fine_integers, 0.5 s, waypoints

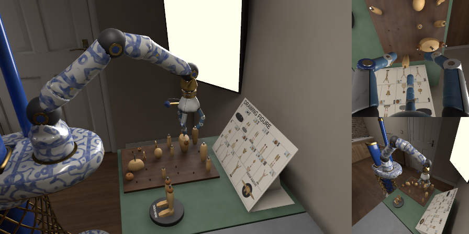R 597 78 192, -1 0 -100, 60 80 0, 66, tips 0 -41 147, 36 21 147, -36 20 147. Base. Camera 332 -933 828, 18 85 -49, 98 -21 -2
59708,7815,19165,-9991,-29727,34,6629,0,-4127,14674,3553,2084,14684,-3557,2035,14668,0,0,0

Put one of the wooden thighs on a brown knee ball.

65722,18641,16085,-8211,-30325,52,6676,0,-4135,14695,3579,2109,14689,-3585,2053,14673,1,-8,0
